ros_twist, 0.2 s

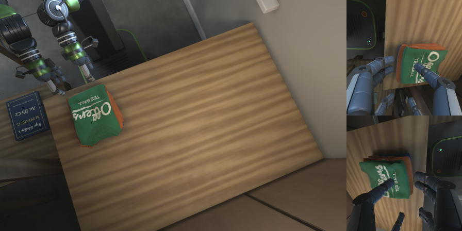R 387 -170 165, 28 3 -96, -96 8 -27, 43, tips 0 -30 145, 12 29 147, -12 30 147. L 385 -51 164, 28 -4 -96, 96 0 28, 43, tips 0 30 146, 12 -29 147, -12 -29 147. Base. Camera 824 96 973, -18 8 -98, 44 90 0

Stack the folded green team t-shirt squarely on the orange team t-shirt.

right_twist: {linear: {x: 0.000, y: 0.000, z: 0.062}, angular: {x: 0.00, y: 0.00, z: 0.00}}
right_gripper: {position: 0.043}
right_thumb: {thumb_x: 0.000, thumb_y: 0.000, thumb_z: 0.000}
right_index: {index_x: 0.000, index_y: 0.000, index_z: 0.000}
right_middle: {middle_x: 0.000, middle_y: 0.000, middle_z: 0.000}
left_twist: {linear: {x: 0.001, y: 0.001, z: 0.061}, angular: {x: 0.00, y: 0.00, z: 0.00}}
left_gripper: {position: 0.043}
left_thumb: {thumb_x: 0.000, thumb_y: 0.000, thumb_z: 0.000}
left_index: {index_x: 0.000, index_y: 0.000, index_z: 0.000}
left_middle: {middle_x: 0.000, middle_y: 0.000, middle_z: 0.000}
cmd_vel: {linear: {x: 0.000, y: 0.000}, angular: {z: 0.00}}
